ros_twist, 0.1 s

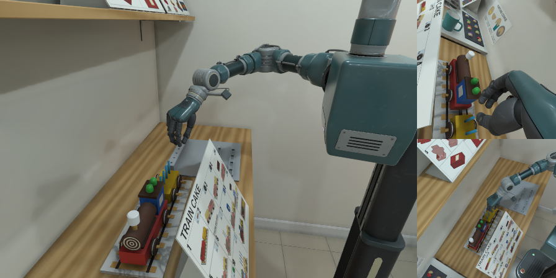R 512 8 257, 9 12 -99, 31 94 15, 13, tips 15 33 124, 24 61 125, 7 61 125, -10 40 66, -21 39 59. Base. Camera 191 674 615, 29 -86 -43, -94 -33 3

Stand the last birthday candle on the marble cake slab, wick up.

finished: true
